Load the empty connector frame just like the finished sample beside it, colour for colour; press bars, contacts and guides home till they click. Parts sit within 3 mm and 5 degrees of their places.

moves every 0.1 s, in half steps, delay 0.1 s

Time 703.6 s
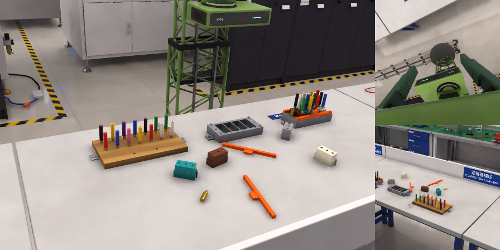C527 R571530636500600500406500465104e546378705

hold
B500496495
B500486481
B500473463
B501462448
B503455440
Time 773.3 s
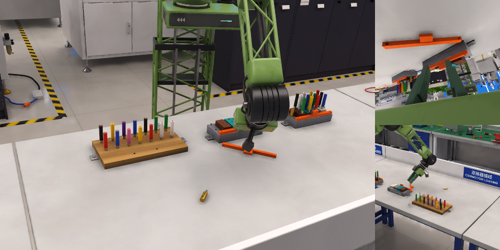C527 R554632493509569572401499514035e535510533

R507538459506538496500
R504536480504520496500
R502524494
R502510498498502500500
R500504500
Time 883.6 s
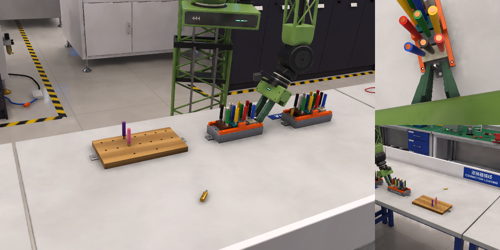C527 R564637526456587477454500589021e583468567

R498408496498498498500
R490418481495496490500
R481448459495492482500
R469480434494486472500
R461492417491482465500
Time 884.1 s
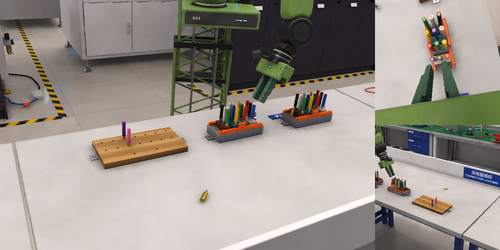C527 R561618520465589472450508586021e569452574

R452498402495480458500
R447502392498476456500
R447502392499474458500
R452500398497472462500
R458496399493472466500
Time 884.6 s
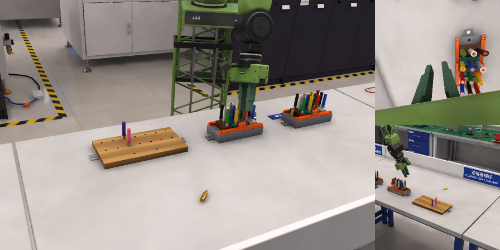C527 R548618494507594466440531574021e538456565

R458496401496470470500
R458498405498468474500
R459502413501470482500
R464502423503470492500
R468502428506472498500
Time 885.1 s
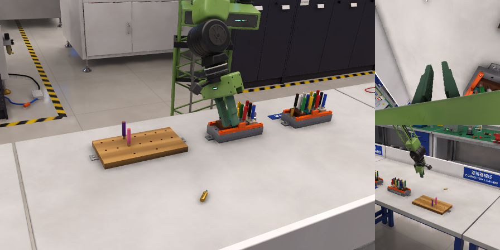C527 R538618471535589471432545557021e521469558

R466506429508474505500
R466516427511474513500
R466522427514474519500
R466530431512478525500
R469542436510484529500
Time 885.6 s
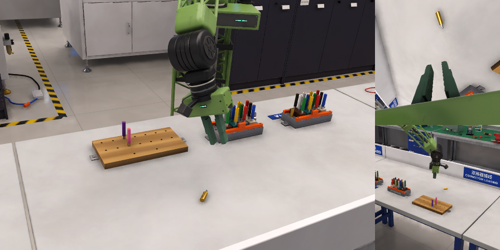C527 R529620451533594489416534542021e516490549

R473550438509488531500
R475558442507490532500
R478568450502494530500
R485568461502498524500
R494550480501498514500
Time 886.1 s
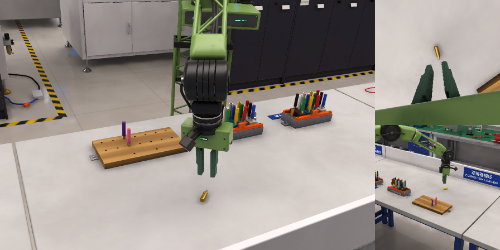C527 R520636434504600500406504533021e523529539

R500528494
R500508500
hold
hold
R500498500
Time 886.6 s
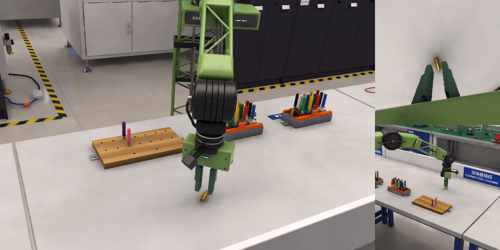C527 R520642432500600500405500532021e524534538

R500502500
R500506500
R500512500
R500524500
R500528500
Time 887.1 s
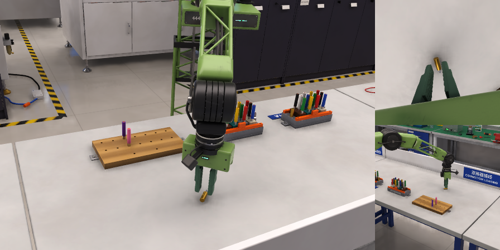C527 R520643432500600500405500532021e524536538

R500520500
R500510500498502500479
R500506500
R500502500500500500500
hold
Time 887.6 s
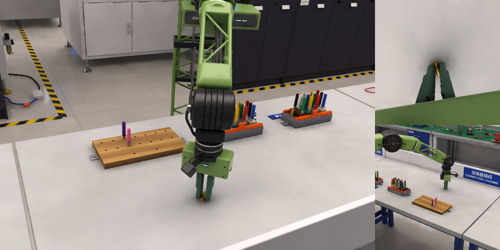C527 R520647432500600499406500533011e524537538

hold
R500494500
R500486504500498500500
R503480516500488500500
R507482532500476500500
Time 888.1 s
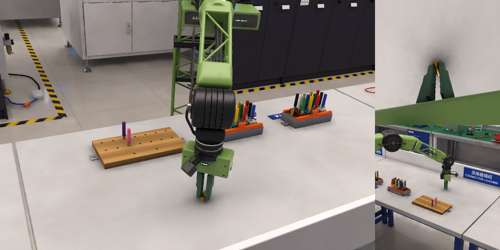C527 R520645433500600499405500531010e524533539

R512488553500458500500
R516494575502444500500
R519496589502434500500
R522500593500428500500
R522500595500428500500
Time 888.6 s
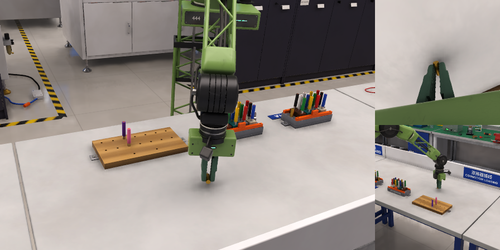C527 R523643448500600499401500489010e526512542

R522498597502428502500
R522498597502426502500
R522500595502426500500
R519500591502430500500
R517500585502436500500
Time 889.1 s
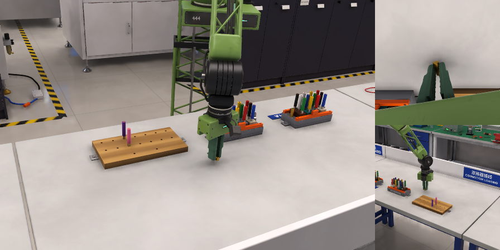C527 R529644475500600499431499428010e529490548

R513502567502448500500
R510504547502464500500
R506510526500480500500
R503514510500492500500
R500516500
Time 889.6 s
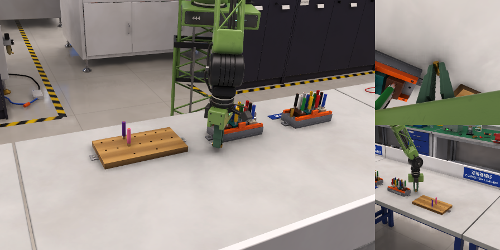C527 R532645491500600499467499405010e532483551

R500514498
hold
hold
hold
R500500500500500500510
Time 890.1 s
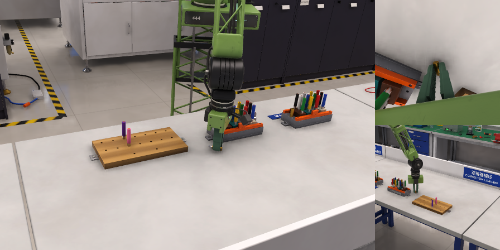C527 R532647491500600500468500405010e532484550

hold
hold
hold
R500492500
R500478500502500502500
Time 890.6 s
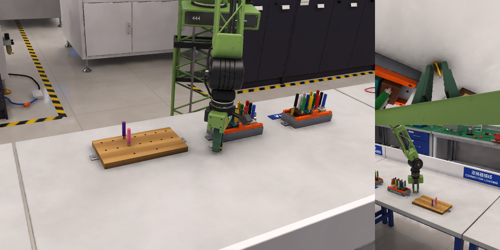C527 R532647491500600500468500405021e532484551

R502462500506498505500
R502450500513498515500
R502458500522498526500
R502480500527498540500
R502498500526498552500
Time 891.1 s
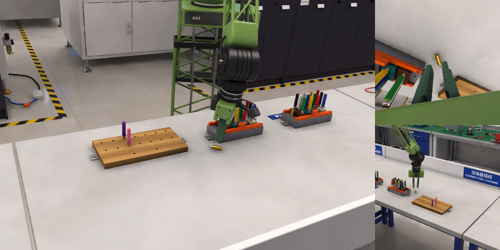C527 R533637491486598512469507405021e537481552

R502500500521498564500
R502500500516496571500
R502502498509496561500
R500502498504498548500
R498504500500498530500
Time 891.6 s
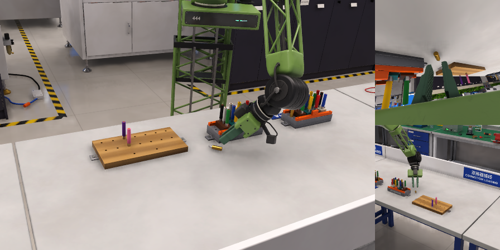C527 R533636491434571524467502406021e561502547

R500514500501498514500
R500512500
R500510500
hold
R500502502
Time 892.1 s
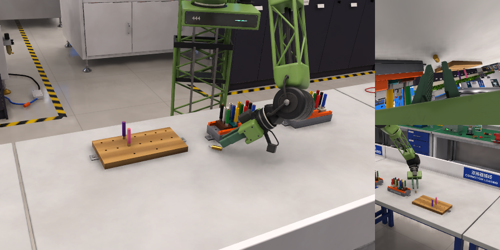C527 R533639491430567524468500405021e563506546

hold
hold
R498504500
R492510503
R486518503
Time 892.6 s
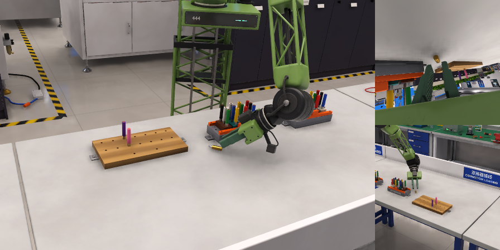C527 R533640491430567524468500405021e563507546

R482522505
R484520505
R490512503
R496506502
R498502500
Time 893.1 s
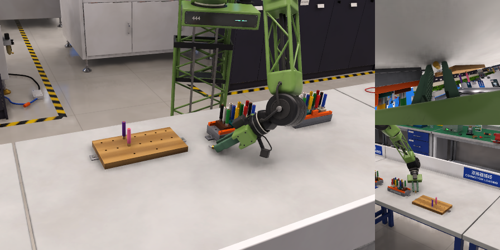C527 R529644492430567524468500405021e561510545

hold
R500500500500500500479
hold
hold
hold
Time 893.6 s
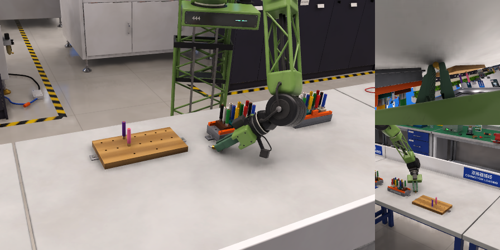C527 R529644492430567524468500405011e561510545

hold
hold
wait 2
R500486500
R500468502502500498500
R500444506509500487500
